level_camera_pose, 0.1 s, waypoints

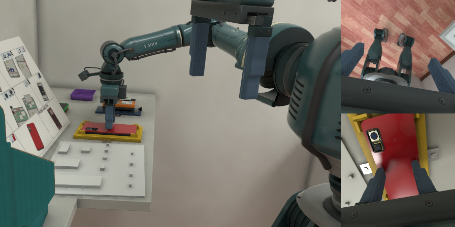R -153 380 1033, 0 100 0, -3 0 100, 46. L 73 99 468, 0 100 0, -45 0 90, 110. Camera 421, 2 31 95, 100 -8 0
R462595508500600500497500600046 L518525367500600500455500590110

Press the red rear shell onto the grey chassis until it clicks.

L518525367500600500455500589110
